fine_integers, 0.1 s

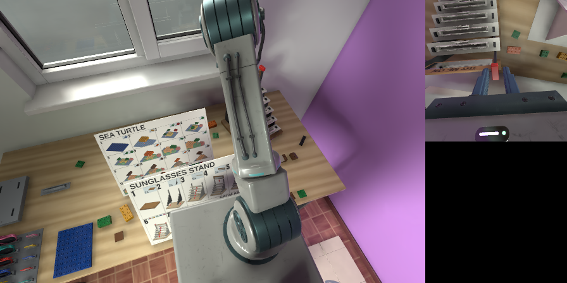R 633 -107 289, 0 0 -100, -32 95 0, 26. Base. Head -14 57. Camera -8 133 871, 52 -13 -84, -25 -97 0
63317,-10668,28850,5107,-30950,7,2606,0,0,0,-2504,9991

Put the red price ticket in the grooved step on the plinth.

63571,-9692,30440,5102,-30947,35,2606,-1,-1,3,-2499,9991
